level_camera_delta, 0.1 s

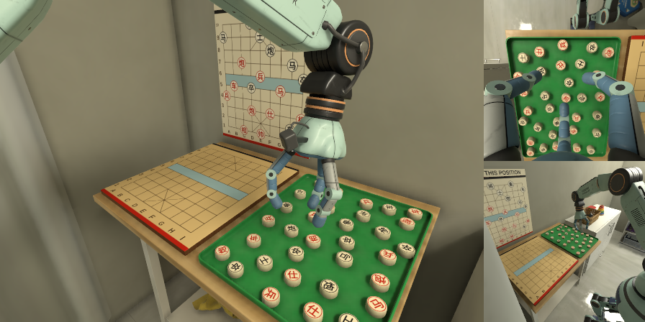R 91 271 386, -20 96 -22, -33 14 93, 69, tips 0 -47 146, 35 20 147, -35 20 147. Base. Camera 413, -2 43 90, 100 4 0

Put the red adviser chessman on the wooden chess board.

R496517492507500494488t500512500i496497500m504497500
